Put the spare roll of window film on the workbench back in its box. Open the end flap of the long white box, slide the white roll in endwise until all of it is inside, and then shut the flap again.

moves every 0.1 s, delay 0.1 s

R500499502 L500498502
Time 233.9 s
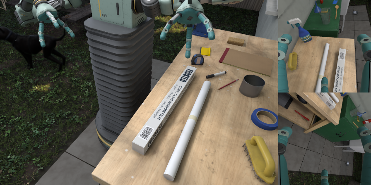C541 R407600463548562438445466424142t500418647i571541647m429541647e338607537 L537575396484555418404471499142t500582647i571459647m429459647e601559485

Re497494503
Re493485508
Re490477513
Re489473515
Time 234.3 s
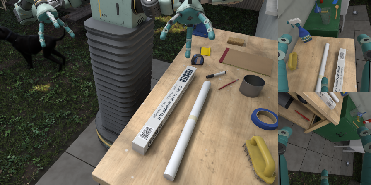C541 R407600463548562438445466424142t500418647i571541647m429541647e337605538 L537575396484555418404471499142t500582647i571459647m429459647e601559485

Re490472515
Re491473514
Re493472512
R500499501t500504500i497498500m503498500e494476510 L499500501t500496500i496502500m504502500
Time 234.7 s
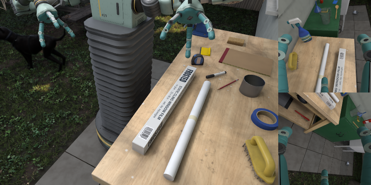C541 R407600463548562438445466424142t500418647i571541647m429541647e333595543 L537575397484555418404471499142t500582647i571459647m429459647e601558485

R505500499499499499500t500512500i490494500m510494500e499483501 L499502498500502498500t500488500i489506500m511506500
R513501496i490494500m510494500e502497489 L499506493501503496500t500488500i490506500m510506500
R527503490497497498500t500510499i491495499m509495499e507506474 L498513485503506493500t500490500i491506500m509506500
R540506485497496497500t500507499i497498499m503498499 L496520479504509491500t500494500i491506500m509506500
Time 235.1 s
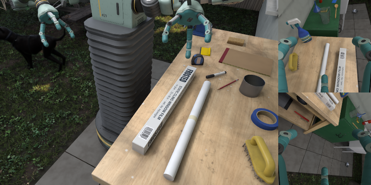C541 R409601462549561438445466424125t500429647i561535647m439535647e332588544 L537576395484556419403474501125t500570647i561465647m439465647e601559484

R550508481496495496500t500505500i496498500m504498500 L494525475505512489500t500495500i490506500m510506500
R555508479495495496500t500497501i495497501m505497501 L492528474506513488500t500495500i490505500m510505500
R558509479494494496500t500506502i482490501m518490501 L490528476506514487500t500494500i490505500m510505500
R558509480494494496500t500502500i499499500m501499500 L488529479506514487500t500493500i490505500m510505500
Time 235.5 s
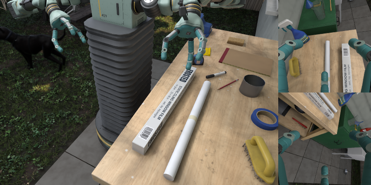C541 R427604454555556438448464422114t500433647i556532647m444532647e338593528 L534586386481564426402487514103t500563647i550471647m450471647e599561476

R558509480495494495500t500509500i491495500m509495500 L486528481505514488500t500492500i491505500m509505500
R557508479495495495500t500499499i508504499m492504499 L484528482505514488500t500491500i496502500m504502500
R558508479494495495500 L483528483505515489500t500491500i497502500m503502500
R558509479494494496500i507504499m493504499 L482529485505515489500t500491500e477555460
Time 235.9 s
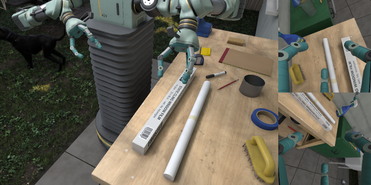C541 R448607446562549439452462421103t500438647i550529647m450529647e349601510 L529597378479572434405501531083t500554647i541476647m459476647e594569463

R558509479494494496500 L481528487505516489500t500500499i494504499m506504499e474551463
R557508479495494496500 L479527489505516489500t500490498i483510496m517510496
R557509479495495495500 L477526490505517489500t500496499i496502499m504502499
R557508479495495495500 L477525491504517489500t500498501i505497501m495497501
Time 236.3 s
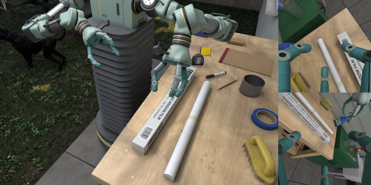C541 R470611437569542441456459420112t500436647i555532646m445532646e365609497 L522608373477579444413510549063t500545646i531482645m469482645e586586451

R557509479494495495500 L477524492504517489500
R557508479494494496500e552519481 L477524494504516490500t500502501
R558509479494494496500 L476524495504516491500
R558509479495494496500 L476523496504516491500
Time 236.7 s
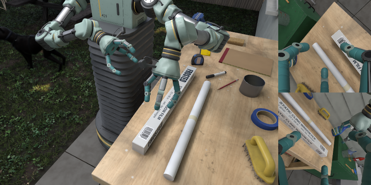C541 R491614429575534443459456420112t500436647i555532646m444532646e383617488 L514618370477585453427517567075t500546647i539477647m461477647e577593442

R557509479495495495500 L477521497503516491500
R556509479495495495500 L478518498503515492500
R554508480495495496500 L482514499503512494500
R549507482495495496500 L487509500502508496500
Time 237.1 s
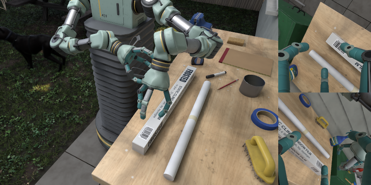C541 R512618420581526447462453420112t500436647i556532646m444532646e401621483 L506626369478590461444521580076t500546647i540477647m460477647e569596436

R538505487496496497500 L494504501501504498500
R525503491 L498500502500502499500
R513500497499499499500
L499498502
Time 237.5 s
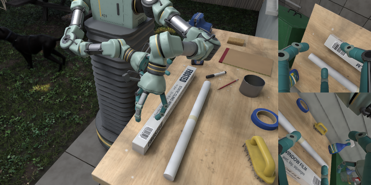C541 R525620415584521450464451420112t500436647i556532646m444532646e415620480 L504628368478591464449521583076t500546647i540477647m460477647e566597434

hold
hold
hold
hold
hold
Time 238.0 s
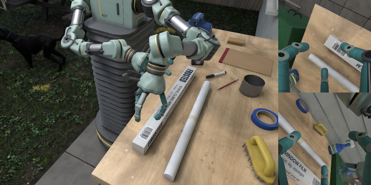C541 R525620415584521450464451420112t500436647i556532646m444532646e416620480 L503628368478591464449521583076t500546647i540477647m460477647e566597434

R499498503 L500497503
R499497504
L500497503
hold
hold
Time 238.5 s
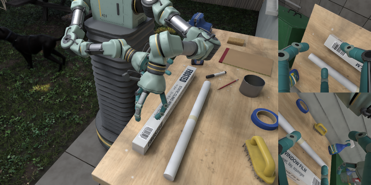C541 R525619415584521450464451420112t500436647i556532646m444532646e416620480 L504628369478591464449521583076t500546647i540477647m460477647e566597434

hold
R500499502 L499499502
R500504502e502506500 L499503502e497508499
R500512503e502514500 L499511502e497516499
R499521502e502523500 L500521502e498525499
R499528502e501527500 L500528501e498529500
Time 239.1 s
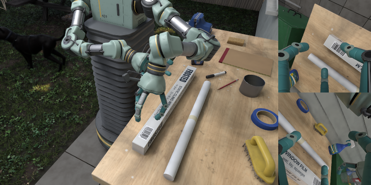C541 R525621415584521450464451420112t500436647i556532646m444532646e416622481 L504630369478591464449521583076t500546647i540477647m460477647e566599434

R499530501e501527500 L500530501e499530500
R500527502e501525500 L499526501e498528499
R500524502e501524499 L499523502e498526499
R500522503e501523499 L499522502e498526499
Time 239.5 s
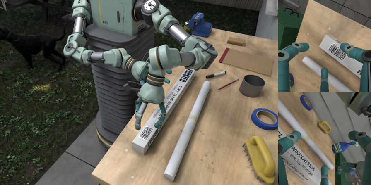C541 R525632415584521450464451420112t500436647i556532646m444532646e416632481 L504641369478591464449521583076t500546647i540477647m460477647e566609435

R500522503e501523499 L500523502e498526499
R500521502e501522499 L500521502e498525499
R500519502e501521498 L500519502e498523498
R500513502e500516497 L499512502e498519498
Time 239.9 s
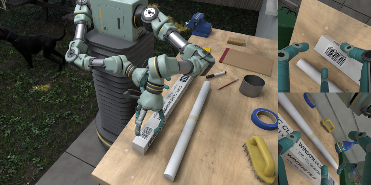C541 R525641416584521450464451420112t500436647i556532646m444532646e416641481 L504649369478591464449521583076t500546647i540477647m460477647e566618435

hold
R499499502 L500499501
hold
hold
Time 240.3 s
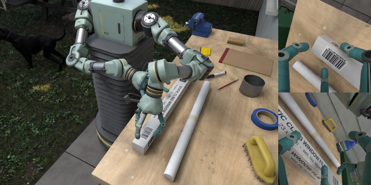C541 R525644415584521450464451420112t500436647i556532646m444532646e416646480 L504653369478591464449521583076t500546647i540477647m460477647e566623434

hold
hold
R504503502 L499502501499500500500
R508507502 L500505502498500501500
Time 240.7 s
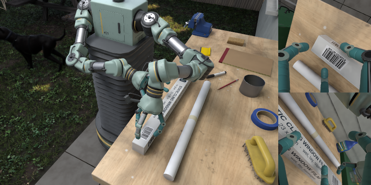C541 R525644415584521450464451420112t500436647i556532646m444532646e416645480 L504653369478591464449521583076t500546647i540477647m460477647e566622434

R511510502499500500500 L500509502497500502500
R510511502 L501511502497500502500
R507510502 L501513502497500502500
R503509502 L501513502496500502500
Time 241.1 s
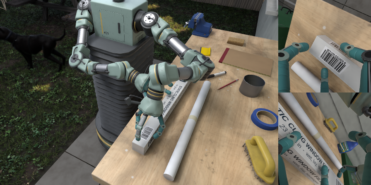C541 R529648415584521450464451421112t500436647i556532646m444532646e419647481 L504656369477589461449523583076t500546647i540477647m460477647e568624436

R500507501 L500511502496500502500
R499505502e500497499 L500509502
hold
Rt500498500
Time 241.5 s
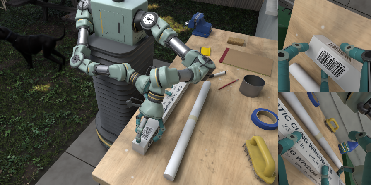C541 R529650416584520450464451421111t500438647i556532646m445533646e420648482 L504661369475587457448525582076t500546647i540477647m460477647e570627438

L500500501
Rt500497499
Rt500496499m499498500
hold
Rm498498500
Rt500496500
L499499501
Rt500495500
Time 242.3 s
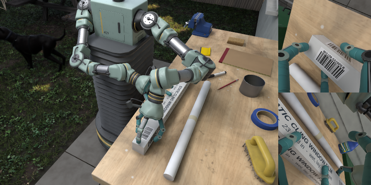C541 R529650416584520450464451420111t500437647i556532646m446533646e420648481 L504661369475587458448525582076t500546647i540477647m460477647e570627439

Rm497498500
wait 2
R499503501t500495499 L500501501
R499504501t500494499m497498500 L500503501
R499505501 L500506501
R499506501m496498500 L500507502499500501500
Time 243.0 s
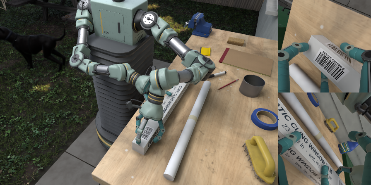C541 R529650416584520450464451421111t500437647i556532646m445532647e420648481 L504662369475587458448525582076t500546647i540477647m460477647e570627439

L501508502
L501509501500500500500
Rt500493499 L500507499504500498500
Rm496497500 L499504498507500496500i497502500
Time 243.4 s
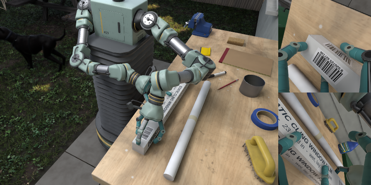C541 R529650416584519450464451421111t500438647i556532646m445533647e420648482 L504664369474586456448526581078t500546647i543476646m460477647e571628440

Rt500492499 L497503497510500494500i495502501
L497502496511500493500
Rt500491499m496496500 L497502496512500493500i495502502
L497501497513499493500i493503501
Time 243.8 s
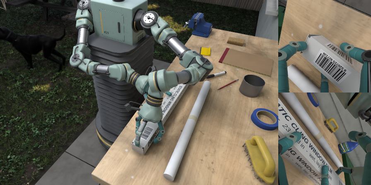C541 R529650416584519450464451421111t500438647i556532646m445533647e420648481 L504663368478591464449521583080t500546647i545475646m460477647e567627436

Rt500491499m495497499 L498499499512499493500i489505500
L498498499511500493500i486507500
L499498499510500494500i485508499
Rm494497499 L498498498508500496500i483509499
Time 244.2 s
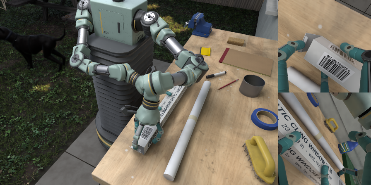C541 R529650415584519450464451421111t500437647i556532646m446532647e420648482 L503662366485596475450515586082t500546647i547473647m460477647e560624431

L497499497507500496500i483509498
Rt500491499 L496500495506500497500i483509498
L495502492506500496500i484508498e479489488
Rm494497499 L494504490506499496500i485508498e476488487
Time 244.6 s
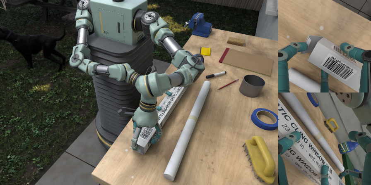C541 R529650416584519450464451421111t500437647i556532646m445532647e420648481 L501661364488597481451511586077t500546647i541476646m460477647e554621427

Rm493498499 L493506489507500495500e472486486
L493509488509500495500e466486485
L493511489510500494500e461487485
L494513490510499494500i490506499e458486485
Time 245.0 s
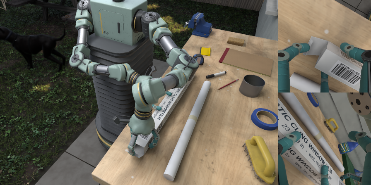C541 R529650416584519450464451421111t500437647i556532646m445532647e420648481 L499663360493599489452506587074t500546647i538478646m460477647e546616423

Rt500490498 L495513492511499493500e453487487
L496512493510500494500i491505499e452490489
L496506494507500495500i492504499e457492492
Rm492498499 L496499495i494503499e468493495
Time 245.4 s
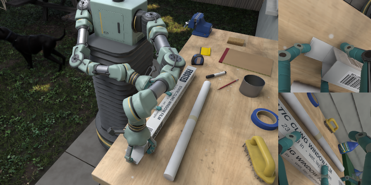C541 R529650415584519450464451421111t500436647i556532646m445531647e420648481 L497668356500600501451499587072t500546647i535480646m460477647e532612419

L498496497i497502499e481494498
Rm492499499 Li500500499
Li506497501
Li508495501
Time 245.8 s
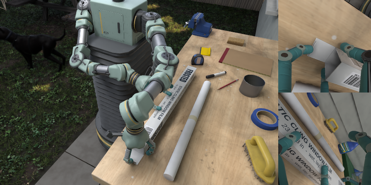C541 R529650415584519450464451421111t500436647i556532646m445531647e420648481 L496668355502600503451498587070t500546647i532482645m460477647e525610418

Li507496501
hold
R499502501m492499499e500496500 L500494502i502499500e495496499
R499495501e500488500 L500487502e495489499
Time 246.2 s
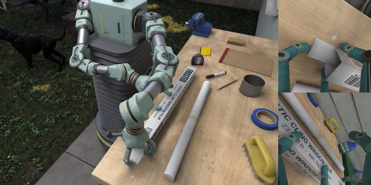C541 R529650415584519450464451421111t500436647i556532646m445531647e420648481 L496668355502600503451498587075t500546647i539477647m460477647e525609417

R499485501t500490498e500479500 L500478502e495480499
R499474502t500493499m493501499e500472499 L500470502e495474499
R499466503t500504501m501501500e500469498 L499466503e494471499
R499467503t500508501m505501500e500469498 L499467503e494472499
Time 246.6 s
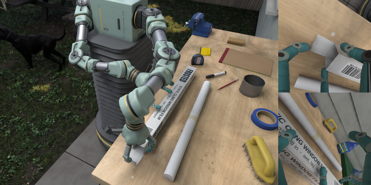C541 R529644415584521450464451421122t500427645i556532646m438531646e420642482 L496660355502600503451498587076t500546647i539477646m460477647e525603417

R500470503t500508501m506501501e500470498 L499470503e494473499
R500474502t500505501m505501501e501472499 L500474502e494476499
R500473502e501472499 L500474502e494476499
R500473502e501472499 L500474502e494476499
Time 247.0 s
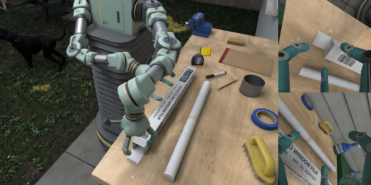C541 R529634415584521450464451421113t500435646i556532646m444532647e420632481 L496650355502600503451498587076t500546647i539477646m460477647e525593417

R500476502e501474500 L500476503e494477499
R500484503e501480501 L500484503e494483500
L500492503
hold
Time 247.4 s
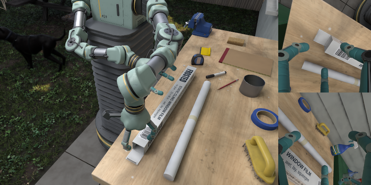C541 R529627415584521450464451421112t500436647i556532646m445532647e420624482 L496643355502600503451498587076t500546647i539477646m460477647e525585417

R499500501
hold
hold
hold
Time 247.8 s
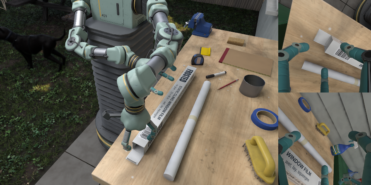C541 R529627415584521450464451421112t500436647i556532646m445532647e420623482 L496643355502600503451498587076t500546647i539477646m460477647e525584417

R496499509500499500500 L502498507500498500500t500508500i507496500m493496500
R490500516500498500500 L505500511501495499500
R481503529500495500500 L510502518502491497500
R473505540500493500500 L514504523502487496500i503498500
R467507548500491500500 L518505528502483495500
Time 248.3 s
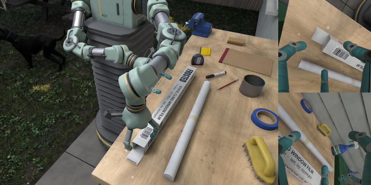C541 R526628419585521452466451420112t500436647i556532646m445532647e416625483 L498643357503600504447498585089t500553647i545474647m454474647e529585418

R464507553500490500500 L519506530503482495500
R463507554500490500500 L519506531504481495500
R463508555500490500500 L520506531504481495500
R465508553500490500500 L519506530503482495500
